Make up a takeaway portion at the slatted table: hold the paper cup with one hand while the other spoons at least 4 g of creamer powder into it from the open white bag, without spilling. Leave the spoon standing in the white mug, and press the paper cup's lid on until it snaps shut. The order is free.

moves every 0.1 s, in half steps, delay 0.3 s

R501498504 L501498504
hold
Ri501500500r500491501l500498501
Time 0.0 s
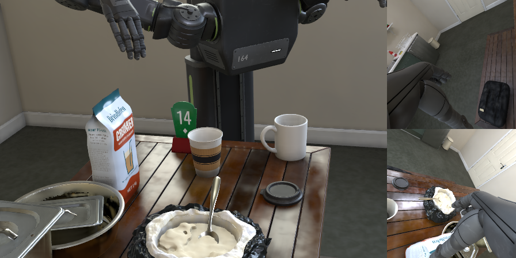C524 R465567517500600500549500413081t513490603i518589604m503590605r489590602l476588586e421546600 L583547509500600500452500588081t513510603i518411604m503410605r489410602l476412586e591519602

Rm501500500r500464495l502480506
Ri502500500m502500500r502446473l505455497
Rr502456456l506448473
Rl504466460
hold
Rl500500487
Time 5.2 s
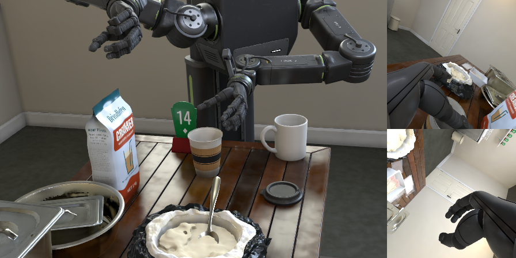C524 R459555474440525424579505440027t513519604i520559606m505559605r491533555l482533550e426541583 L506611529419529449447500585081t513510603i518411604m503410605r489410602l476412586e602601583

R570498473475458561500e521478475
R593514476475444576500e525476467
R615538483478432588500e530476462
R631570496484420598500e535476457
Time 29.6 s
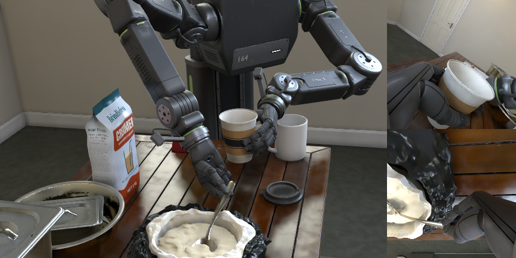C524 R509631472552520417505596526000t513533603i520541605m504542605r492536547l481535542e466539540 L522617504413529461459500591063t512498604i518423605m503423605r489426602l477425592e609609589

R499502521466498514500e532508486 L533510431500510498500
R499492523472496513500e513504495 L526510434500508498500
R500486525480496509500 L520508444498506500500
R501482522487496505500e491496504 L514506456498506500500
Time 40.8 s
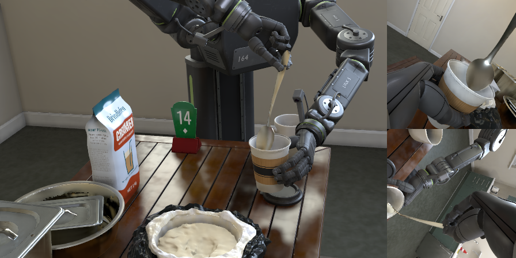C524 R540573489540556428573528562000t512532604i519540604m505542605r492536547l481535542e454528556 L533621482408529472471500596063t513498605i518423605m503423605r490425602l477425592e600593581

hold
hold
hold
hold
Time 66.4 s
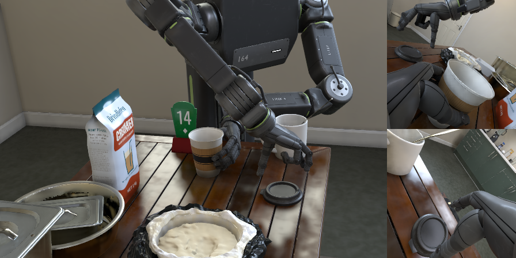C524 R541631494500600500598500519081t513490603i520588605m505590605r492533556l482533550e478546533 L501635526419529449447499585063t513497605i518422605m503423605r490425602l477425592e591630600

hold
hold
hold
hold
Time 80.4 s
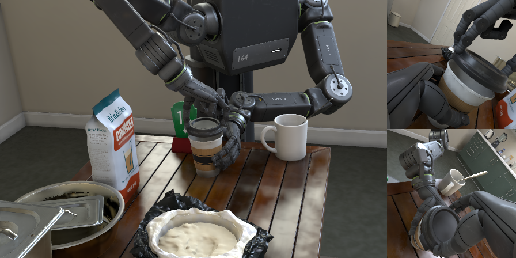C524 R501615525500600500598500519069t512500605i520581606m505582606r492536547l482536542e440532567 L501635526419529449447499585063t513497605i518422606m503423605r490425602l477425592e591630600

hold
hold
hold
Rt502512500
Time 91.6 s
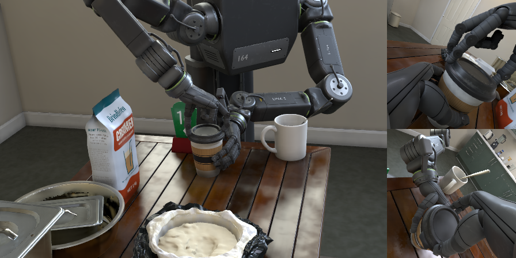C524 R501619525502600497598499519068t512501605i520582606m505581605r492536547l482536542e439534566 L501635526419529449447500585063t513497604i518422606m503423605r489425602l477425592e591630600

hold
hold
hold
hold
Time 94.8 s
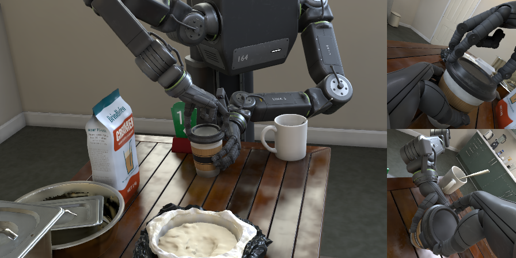C524 R501619525502600497598499519067t513502605i520582606m505581606r492536547l482536542e439534566 L501635526419529449447499585063t514497605i518422606m503423605r490425602l477425592e592630600

R501516504t500499500i500502500m500502500 Lt500501500i500498500m500498500r500498500l500498499
Rt500498501i500502500m500503501 Lt500502500i500498500m500497500r500497500l500497499
Rt500497500i500502499m500504501 Lt500503500i500498500m500497500r500497500l500497499
Rt501490499i500504499m500509501r500500501l500499502 Lt500508500i500496500m500492500r500492500l500492496
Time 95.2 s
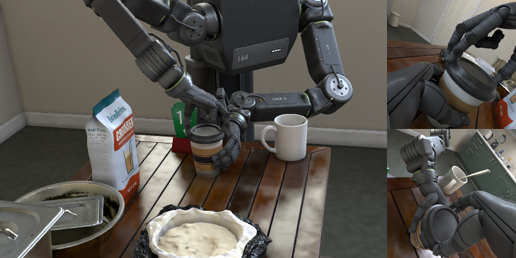C524 R501619525502600497598499519069t512500605i520583606m505581605r492536547l482536542e439534566 L501635526419529449447499585065t513499605i518420605m503422605r490424602l477424591e591630600

Rt501488497i500505498m500511501r500499503l500499503 Lt500510499i500494500m500490500r500489500l499490495
Rt501486497i500507498m500513501r500497504l501498505 Li500494499
R499510502500500502500t501492497i499504498m501510500r500499505l500499503 Li500496499r500494500l499493496
R499504502t500499500l501498503
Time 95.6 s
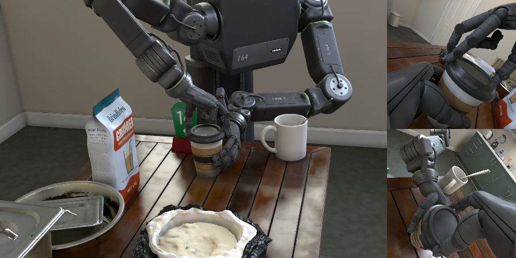C524 R501619525502600497598499519073t512498605i520585606m505582605r492536548l482535543e439535565 L501635526419529449447499585076t513505605i518416605m503416605r490418603l478420590e591630600

Rt500503501m501499500r500500503l500499502 Lr500499500
Rm500496500l501499502
Ri500499500m500495500r500500502
Rl500500501
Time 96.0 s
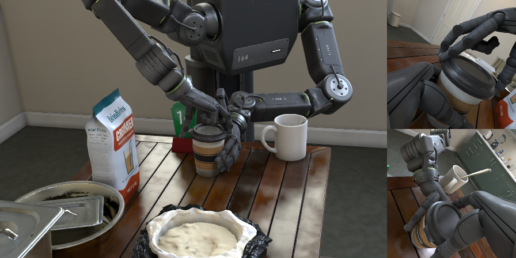C524 R501620525502600498598498519081t513487602i519591603m506595605r492534553l482533548e438535565 L501635526419529449447499585081t513510603i518410604m503410605r490410602l477415587e591630600

Ri501499500m500497500 Li500501500
Rr500500501
hold
hold
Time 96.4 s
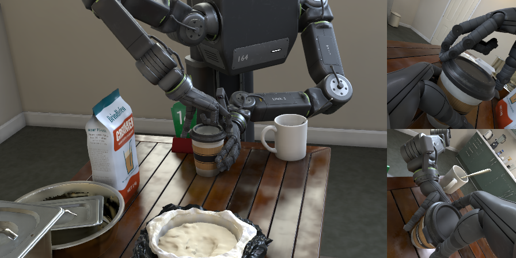C524 R501621525502600498598499519081t513489603i519589604m506591605r492534555l482532549e439535565 L501635526419529449447499585081t513510603i518410604m503410605r490410602l477415587e591630600

hold
hold
R500498502i500503499
R500496502
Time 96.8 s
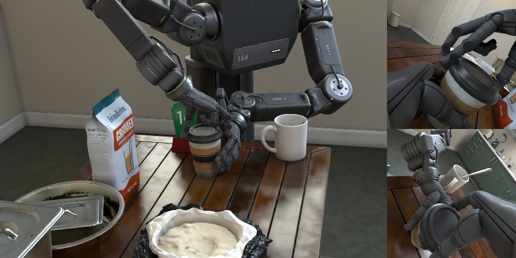C524 R501621525501600498598499519081t513489603i520588605m506590605r492534556l482532550e439535565 L501635526419529449447499585081t513510603i518411604m503410605r490410602l477415587e591630600

R500494502
R500490502
R501486504i500499500
R500476502
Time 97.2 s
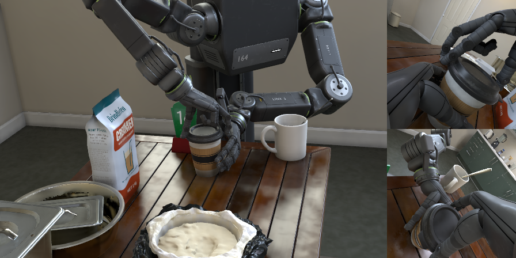C524 R501621525501600498598499519081t513489603i520590604m506590605r492534556l482532550e439535565 L501635526419529449447499585081t513510603i518411604m503410605r490410602l477415587e591630600

R501464498
R505450486 L505496505
R508436471 L510494508
R512422454 L517490510
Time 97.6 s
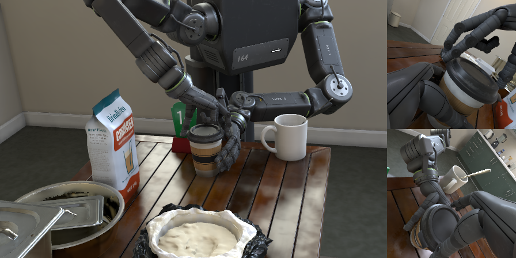C524 R501618525501600497598499519081t513489603i520586605m506590605r492534556l482532550e439533567 L501635526419529449447499585081t513510603i518411604m503410605r490410602l477415587e591630600

R517414434 L522482515
R520410421 L525474519
R521416417 L527462520
R519424426 L525446521e529484491
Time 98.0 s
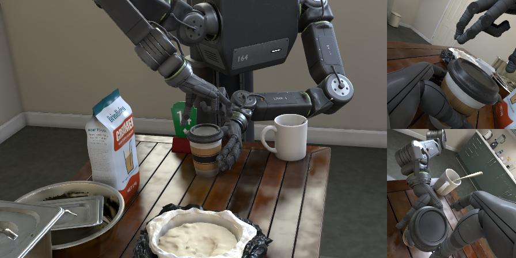C524 R502609520501600497598500519081t513489603i520586605m506590605r492534556l482532550e441530567 L503634527419529449446499584081t513510603i518411604m503410605r490410602l477415587e593630600

R515442441 L523430519e527476483
R511458460 L521416520e523470476
R505476478 L519406520e521466475
L522402522e524458470
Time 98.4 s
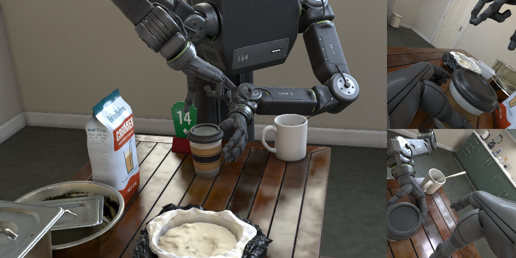C524 R505596508501600498598500519081t513489603i520586605m506590605r492534556l482532550e447529561 L507628529419529449446499584081t513510603i518411604m503410605r490410602l477415587e598628600

R501494498 L524406523e531442464
L526418523e531442466
L521436518e528446471
L516454515e520458479
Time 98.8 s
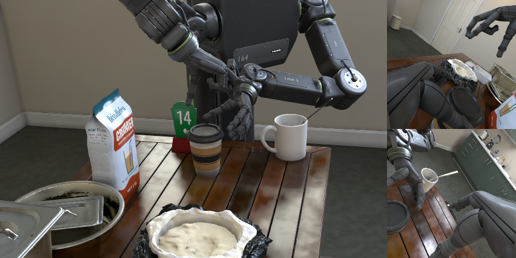C524 R506592504501600498598499519081t513489603i520586605m506590605r492534556l482532550e449528560 L510614532419529449446499584081t513510603i518411604m503410605r490410602l477415587e602622595

L509472510
hold
hold
hold
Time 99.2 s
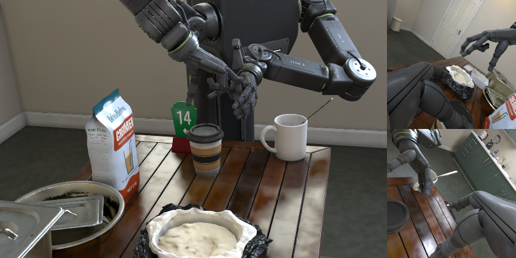C524 R506592503501600498598499519081t513489603i520586605m506590605r492534556l482532550e449528560 L513605535419529449446499584081t513510603i518411604m503410605r490410602l477415587e605615591

hold
hold
hold
hold
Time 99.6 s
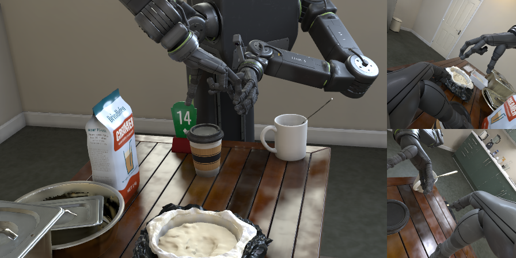C524 R506592504501600498598499519081t513489603i520586605m506590605r492534556l482532550e449528560 L513604535419529449447499585081t513510603i518411604m503410605r490410602l477415587e606615591

hold
hold
hold
hold
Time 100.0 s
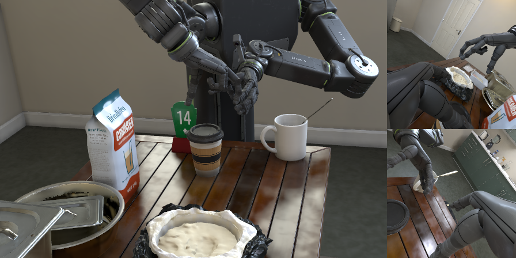C524 R506592504501600498598499519081t513489603i520586605m506590605r492534556l482532550e449528560 L513604535419529449447499585081t513510603i518411604m503410605r490410602l477415587e606615591

hold
hold
hold
hold
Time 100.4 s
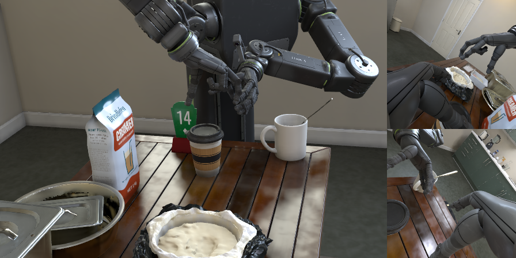C524 R506592504501600498598499519081t513489603i520587605m506590605r492534556l482532550e449528560 L513604535419529449447499585081t513510603i518411604m503410605r490410602l477415587e606615591

hold
hold
hold
hold
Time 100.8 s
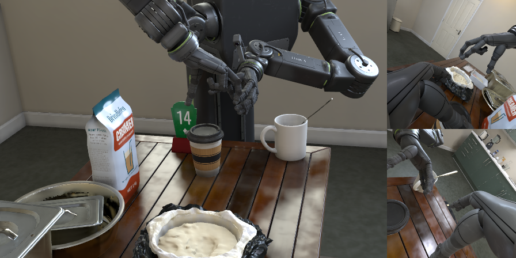C524 R506592504501600498598499519081t513489603i520587605m506590605r492534556l482532550e449528560 L513604535419529449447499585081t513510603i518411604m503410605r490410602l477415587e606615591

hold
hold
hold
hold
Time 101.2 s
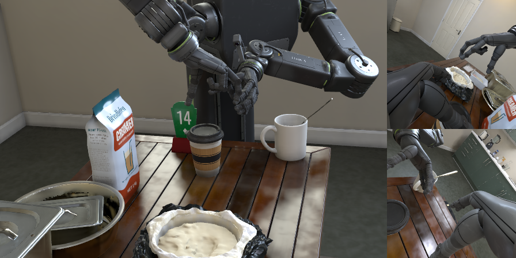C524 R506592504501600498598499519081t513489603i520587605m506590605r492534556l482532550e449528560 L513604535419529449447499585081t513510603i518411604m503410605r490410602l477415587e606615591

hold
hold
hold
hold
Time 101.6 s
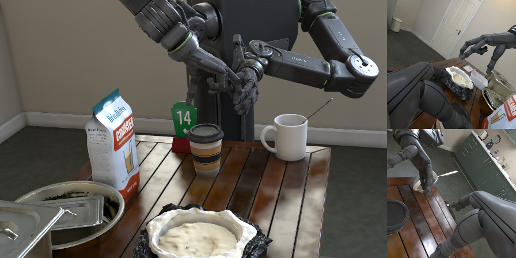C524 R506592504501600498598499519081t513489603i520587605m506590605r492534556l482532550e449528560 L513604535419529449447499585081t513510603i518411604m503410605r490410602l477415587e606615591

hold
hold
hold
hold
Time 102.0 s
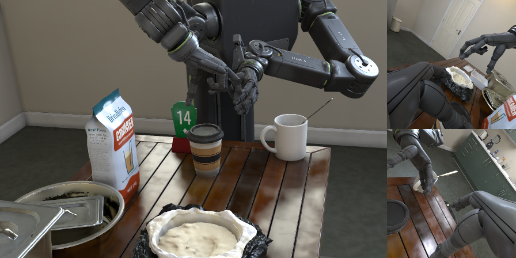C524 R506592504501600498598499519081t513489603i520588605m506590605r492534556l482532550e449528560 L513604535419529449447499585081t513510603i518411604m503410605r490410602l477415587e606615591

hold
hold
hold
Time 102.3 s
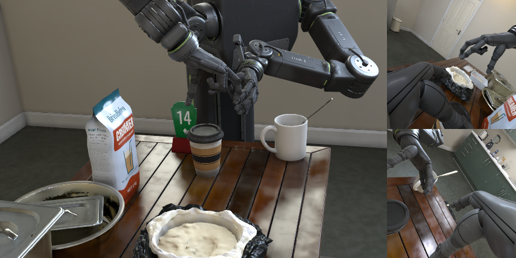C524 R506592504501600498598499519081t513489603i520588605m506590605r492534556l482532550e449528560 L513604535419529449447499585081t513510603i518411604m503410605r490410602l477415587e606615591

hold
hold
hold
hold
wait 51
done
